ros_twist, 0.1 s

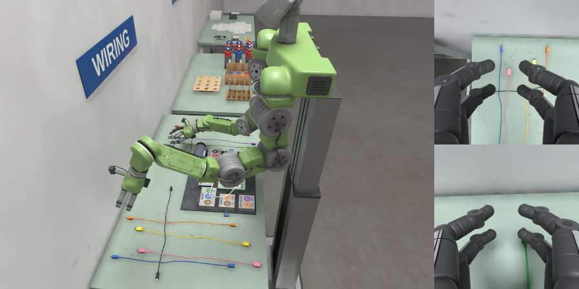R 576 -426 869, 89 0 -45, 0 -100 -1, 29, tips 18 -23 146, 18 23 147, -18 23 147, -18 -23 147. L 567 335 1123, 41 0 -91, 0 -100 0, 29, tips 18 23 147, 18 -23 147, -18 -23 147, -18 23 147. Base. Camera 184 1064 1925, 7 -80 -59, -100 -8 0

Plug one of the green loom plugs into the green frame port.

right_twist: {linear: {x: -0.036, y: -0.089, z: -0.013}, angular: {x: -0.02, y: -0.41, z: -0.08}}
right_gripper: {position: 0.029}
right_thumb: {thumb_x: 0.000, thumb_y: 0.000, thumb_z: 0.000}
right_index: {index_x: 0.000, index_y: 0.000, index_z: 0.000}
right_middle: {middle_x: 0.000, middle_y: 0.000, middle_z: 0.000}
right_ring: {ring_x: 0.000, ring_y: 0.000, ring_z: 0.000}
left_twist: {linear: {x: 0.000, y: 0.000, z: 0.000}, angular: {x: 0.00, y: 0.00, z: 0.00}}
left_gripper: {position: 0.029}
left_thumb: {thumb_x: 0.000, thumb_y: 0.000, thumb_z: 0.000}
left_index: {index_x: 0.000, index_y: 0.000, index_z: 0.000}
left_middle: {middle_x: 0.000, middle_y: 0.000, middle_z: 0.000}
left_ring: {ring_x: 0.000, ring_y: 0.000, ring_z: 0.000}
cmd_vel: {linear: {x: 0.000, y: 0.000}, angular: {z: 0.00}}
